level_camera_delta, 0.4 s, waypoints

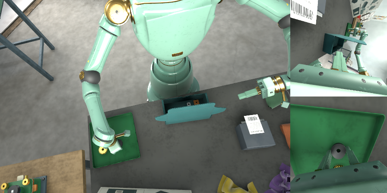R -271 925 152, -1 100 1, 51 1 -86, 44. L 317 787 322, -90 42 -14, -42 -91 -5, 0. Base. Camera 941, -13 91 40, 99 14 0

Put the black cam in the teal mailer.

R500501500500500500491 L500500500 B500500500
